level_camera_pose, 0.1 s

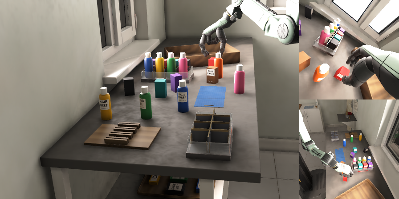R 270 388 1677, 0 100 0, -89 0 45, 46, tips 19 24 148, 31 89 150, 8 89 150, -13 48 79. Base. Camera 482, -2 34 94, 100 6 0
R567597669500600500411500545046t500500500i500500500m500500500r500500500 B500500500

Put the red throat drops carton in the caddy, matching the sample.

R568600669t500501500i500499500m500499500r500501500
